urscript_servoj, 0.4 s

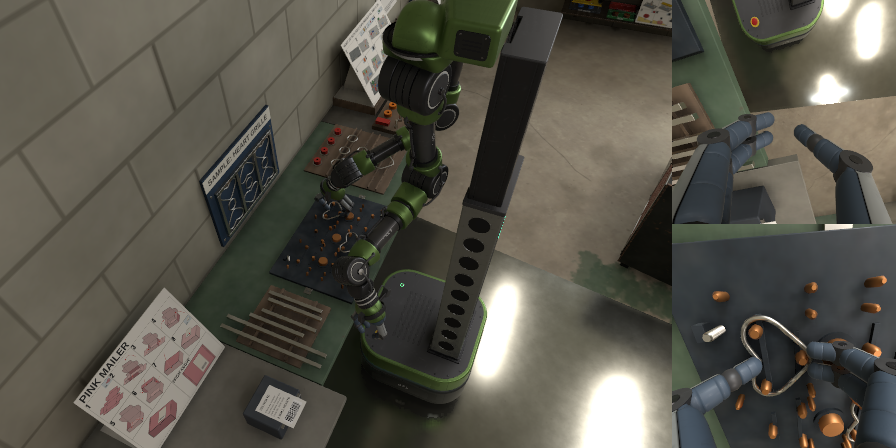R joints -44 1 68 -35 -46 -116, 388 23 817, -5 -1 -100, -100 -1 5, 43, tips 0 -30 129, 12 30 131, -12 30 131. L joints 76 -22 106 -40 -82 -91, 71 472 919, 0 0 -100, -94 34 0, 22, tips 0 20 146, 12 -19 147, -12 -19 147. Torso joints 833. Base. Camera -177 1124 2211, 30 -57 -76, -91 -42 -4
servoj([-0.7749, 0.0157, 1.1852, -0.6195, -0.8112, -2.0287]) # right
rq_move(168) # right
set_thumb([0.000, -0.030, 0.129]) # right
set_index([0.012, 0.030, 0.131]) # right
set_middle([-0.012, 0.030, 0.131]) # right
servoj([1.3248, -0.3798, 1.8495, -0.7003, -1.4242, -1.5830]) # left
rq_move(211) # left
set_thumb([0.000, 0.020, 0.146]) # left
set_index([0.012, -0.019, 0.147]) # left
set_middle([-0.012, -0.019, 0.147]) # left
set_torso([0.833])
set_base([0.000, 0.000, 0.0000])

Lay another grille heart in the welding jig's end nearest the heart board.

servoj([-0.7769, 0.0060, 1.2167, -0.6089, -0.8308, -2.0442]) # right
rq_move(158) # right
set_thumb([0.000, -0.034, 0.131]) # right
set_index([0.012, 0.032, 0.132]) # right
set_middle([-0.012, 0.033, 0.133]) # right
set_base([0.000, 0.000, -0.0004])
